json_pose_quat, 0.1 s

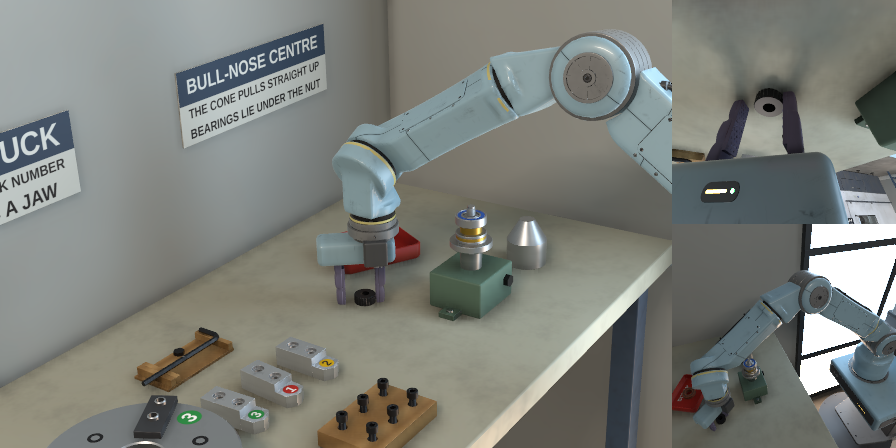R 671 50 14, 0 0 -100, -78 -63 0, 42. Camera -92 1119 680, 56 -73 -39, -80 -59 -5
{"arm": {"position": [0.671, 0.050, 0.014], "rotation": [0.000, -0.902, 0.433, 0.000], "gripper": 0.042}}

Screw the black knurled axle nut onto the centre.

{"arm": {"position": [0.671, 0.050, 0.015], "gripper": 0.002}}
